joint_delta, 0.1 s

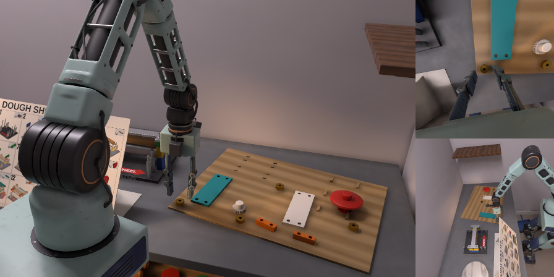R joints -9 39 -3 115 5 27 -12, 463 52 862, -1 0 -100, 25 -97 -1, 46. Torso joints 408. Base. Camera -392 -474 1509, 80 41 -44, 47 -88 2

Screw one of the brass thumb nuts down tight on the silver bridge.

R496516496497511487520500 B500500500
